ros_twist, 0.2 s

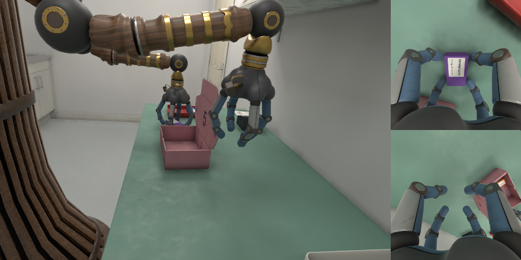R 690 -279 1042, -3 10 -99, -8 99 11, 64, tips 0 -42 179, 41 0 179, 0 41 179, -42 0 179. L 551 226 883, 0 0 -100, 28 96 0, 89, tips 0 54 179, 55 0 178, 0 -55 179, -55 0 179. Base. Camera 483 -849 1266, 15 92 -36, 99 -12 9

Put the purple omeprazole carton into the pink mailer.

right_twist: {linear: {x: 0.000, y: 0.000, z: 0.000}, angular: {x: 0.00, y: 0.00, z: 0.00}}
right_gripper: {position: 0.064}
right_thumb: {thumb_x: 0.000, thumb_y: 0.000, thumb_z: 0.000}
right_index: {index_x: 0.000, index_y: 0.000, index_z: 0.000}
right_middle: {middle_x: 0.000, middle_y: 0.000, middle_z: 0.000}
right_ring: {ring_x: 0.000, ring_y: 0.000, ring_z: 0.000}
left_twist: {linear: {x: 0.000, y: 0.000, z: 0.000}, angular: {x: 0.00, y: 0.00, z: 0.00}}
left_gripper: {position: 0.082}
left_thumb: {thumb_x: 0.000, thumb_y: 0.000, thumb_z: 0.000}
left_index: {index_x: 0.000, index_y: 0.000, index_z: 0.000}
left_middle: {middle_x: 0.000, middle_y: 0.000, middle_z: 0.000}
left_ring: {ring_x: 0.000, ring_y: 0.000, ring_z: 0.000}
cmd_vel: {linear: {x: 0.000, y: 0.000}, angular: {z: 0.00}}
